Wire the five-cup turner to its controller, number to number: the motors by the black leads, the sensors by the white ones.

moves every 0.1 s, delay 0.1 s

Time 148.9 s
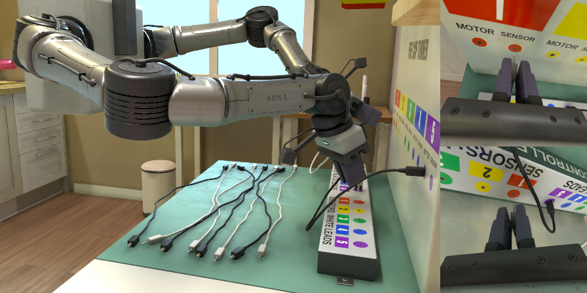C513 R566558441543590513471500596010e471515402 L596537499585545474471500404010e532478579

hold
hold
hold
hold
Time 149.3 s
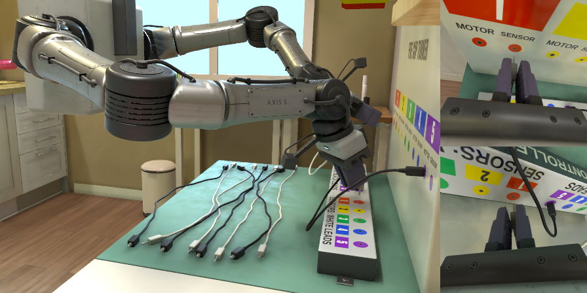C513 R566559441543589514471499596010e471515402 L596537499585545474471500404010e532478579

R500504500 L504500499
R500508501499500500500 L508500498
R500510501 L509500497
R500508500 L507499497
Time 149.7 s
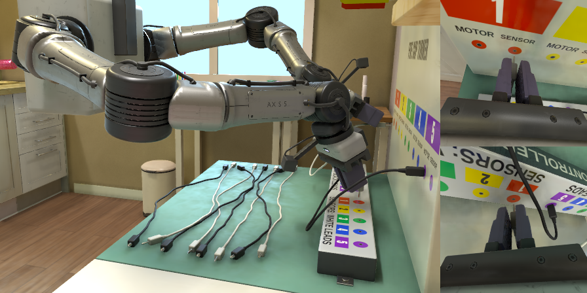C513 R566561441543589513471500596010e471516402 L598537498585545474471500404010e532479579

R500507499 L506499498
R500506499 L506499498
R499510499500500502500 L510499498500500499500
R499514499499500503500 L514497497499500498500
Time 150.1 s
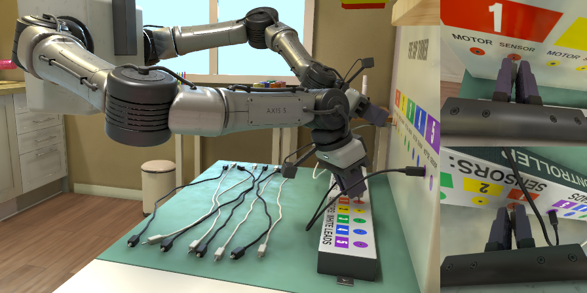C513 R566564441543589513471500596010e471517403 L600537498585546474470500404010e532479577

R498515499499500503500 L513496498499500497500e500501493
R497513499499500503500 L512496499e500501495
R498507499499500502500 L506497500500499498500e500502499
R499502500500500501500 L502499500500499499500e501506502
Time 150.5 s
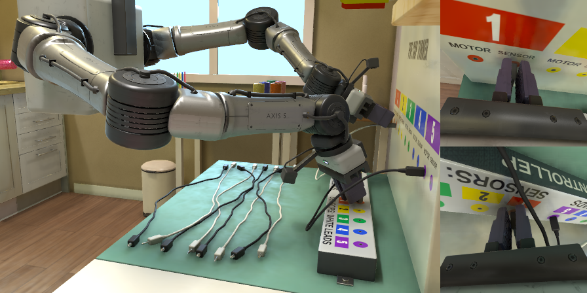C513 R566566442543589513471500596010e471518403 L603537497585545473470500405010e532479575

R499501500500500500500 L501499500
L501499500500500500500
hold
hold
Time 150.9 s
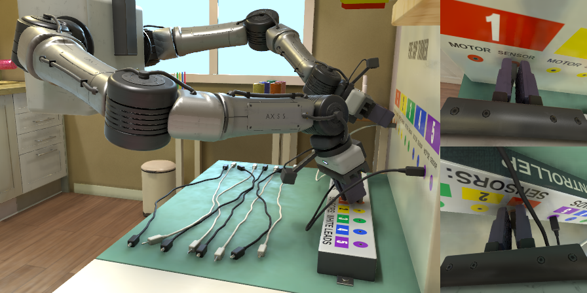C513 R566566442544589513471500596010e471519403 L603537497585546474471500404010e533481576

R500501499500500501510 L500499500500500499510
hold
hold
hold
